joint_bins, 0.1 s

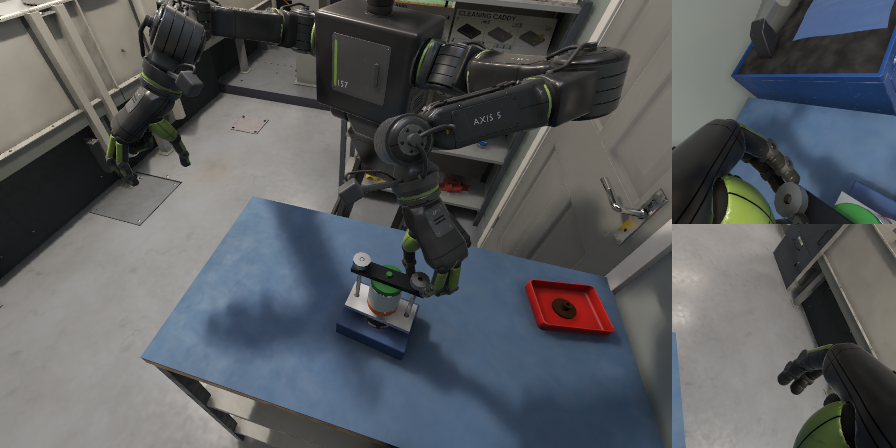R joints 105 19 -90 73 67 -91 76, 618 -104 270, -1 0 -100, 92 -40 -1, 75, tips 15 2 125, 24 92 126, 6 91 126, -10 40 66, -22 39 59. L joints 121 51 -122 98 73 -95 110, 514 380 203, -1 1 -100, -35 -94 -1, 23, tips 16 -26 124, 24 -63 126, 7 -64 125, -10 -43 56, -22 -42 51. Torso joints 458. Base. Camera 828 417 639, -57 -37 -74, -56 83 2

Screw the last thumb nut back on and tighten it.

128 128 128 128 128 128 128 199 128 128 128 128 128 128 128 128 128 128 128 128 128 128 128 132 143 128 137 123 151 88 21 128 128 128 128 128 128 128 128 128 128 128 128 128 128 128 128 128 128 128
